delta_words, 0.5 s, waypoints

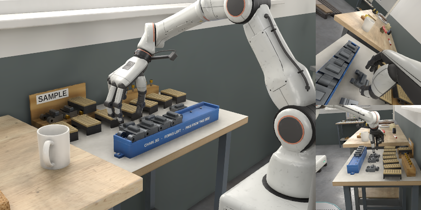R -92 466 1307, 0 100 1, -74 0 -68, 68, tips 21 22 177, 34 111 178, 9 112 178, -14 57 94, -31 55 84. Base. Camera 538, 1 32 95, 100 -2 0

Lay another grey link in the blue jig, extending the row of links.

R down 39 near 1 tipaway 0t500500500i500500500m500500500r500500499l501500500 B500500500
